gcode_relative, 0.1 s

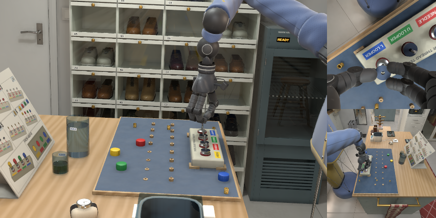R 527 -255 87, 0 -1 -100, 55 84 -1, 15, tips 0 -19 158, 15 18 160, -15 18 160. Camera 563 1376 610, 6 -96 -29, -100 -8 4

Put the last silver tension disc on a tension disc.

G91 G1 X0.6 Y0.0 Z-1.3 A0.0 B0.0 C0.0 S0.0
